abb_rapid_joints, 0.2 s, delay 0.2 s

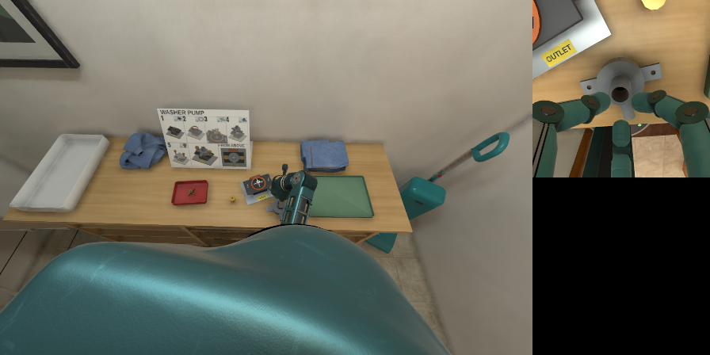R joints -7 7 96 37 -88 113, 431 111 99, 0 0 -100, -21 -98 0, 25, tips 0 -21 153, 18 10 152, -18 10 153. Torso joints 826. Base. Camera 91 28 885, 46 21 -87, 41 -91 0
MoveAbsJ [-7.0,6.8,95.9,37.5,-87.7,112.7], vmax, fine, tool0;
g_MoveTo 24.9;
Set_thumb [0.0,-21.2,152.8];
Set_index [17.6,10.2,152.2];
Set_middle [-17.9,10.3,152.7];
Set_torso [826.5];
Set_base [0.0,0.0,0.0];

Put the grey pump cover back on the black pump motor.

MoveAbsJ [-7.4,6.1,89.0,37.8,-81.5,108.3], vmax, fine, tool0;
g_MoveTo 47.6;
Set_thumb [0.0,-31.7,152.8];
Set_index [27.6,16.2,152.2];
Set_middle [-27.9,16.3,152.6];
